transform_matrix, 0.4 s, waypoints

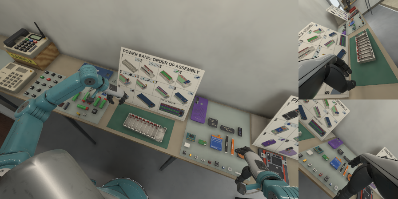R 400 -430 1007, 0 0 -100, 100 0 0, 96, tips 15 -12 123, 21 106 124, 4 106 125. L 520 164 946, -5 11 -99, -47 88 12, 22, tips 15 -29 124, 21 -65 125, 4 -65 125. Base. Camera 202 -95 1620, 50 13 -86, 33 -94 5
right matrix: 0.000 1.000 0.003 0.400 1.000 0.000 0.000 -0.430 0.000 0.003 -1.000 1.007; gripper: 0.096; thumb: 0.015 -0.012 0.123; index: 0.021 0.106 0.124; middle: 0.004 0.106 0.125
left matrix: -0.883 -0.467 -0.050 0.520 -0.470 0.875 0.113 0.164 -0.009 0.124 -0.992 0.946; gripper: 0.022; thumb: 0.015 -0.029 0.124; index: 0.021 -0.065 0.125; middle: 0.004 -0.065 0.125
base: 0.000 0.000 0.000

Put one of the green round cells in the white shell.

right matrix: 0.000 1.000 0.002 0.400 1.000 0.000 -0.001 -0.430 -0.001 0.002 -1.000 1.007
left matrix: -1.000 0.014 0.003 0.527 0.014 0.978 0.208 0.247 0.000 0.208 -0.978 0.916; thumb: 0.015 -0.028 0.124
